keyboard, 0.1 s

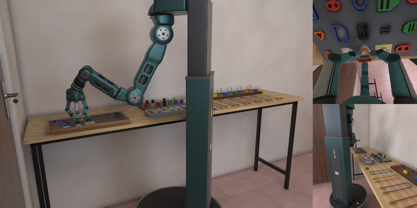R -419 364 1250, 0 100 0, 98 0 -21, 31, tips 0 -24 152, 21 12 152, -20 12 152. Base. Camera 426, -1 24 97, 100 3 0

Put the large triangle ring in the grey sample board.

> d1 f5 x3
